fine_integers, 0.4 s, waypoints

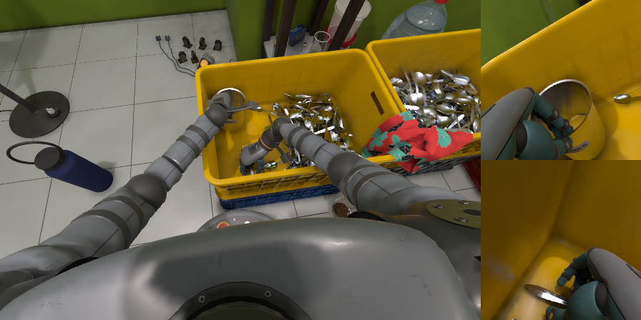R 341 -91 271, -27 -3 -96, -5 100 -1, 19, tips 15 23 125, 15 70 125, 7 43 74, -10 40 66, -21 40 59. L 549 -41 371, 13 -19 -97, -99 -4 -12, 0, tips 15 -36 124, 24 -49 125, 6 -52 125, -10 -41 58, -22 -41 52. Camera 110 -10 989, 37 -6 -93, -16 -99 0
34127,-9118,27147,664,-28643,292,1905,1457,2274,12479,1517,7011,12540,657,4347,7436,-1000,4024,6601,-2150,3952,5940,54893,-4073,37107,22046,-21475,3456,0,1499,-3559,12411,2398,-4879,12527,614,-5172,12458,-987,-4090,5755,-2166,-4072,5231

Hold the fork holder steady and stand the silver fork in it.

34173,-9050,26338,661,-28661,327,1911,1469,2284,12481,1458,7074,12541,655,4336,7433,-1002,4024,6645,-2128,3954,5947,54909,-4046,37117,22052,-21472,3459,0,1608,-4366,12207,2225,-4448,12416,627,-4801,12281,-983,-4211,5623,-2156,-4126,5180
